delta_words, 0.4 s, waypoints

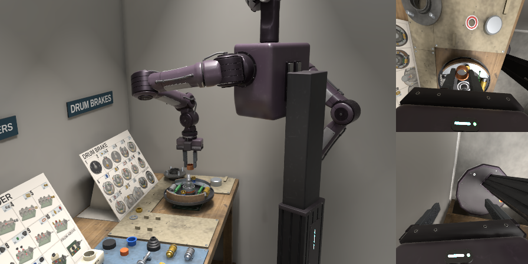R 447 775 1501, 1 100 1, 3 1 -100, 110. L -44 505 1469, 0 100 0, 97 1 -25, 31. Base. Camera 1502, 0 24 97, 100 2 0

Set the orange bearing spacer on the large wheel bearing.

R right 0 tipaway 0 L left 6 up 20 near 85 tipaway 0 close 10 B500500500
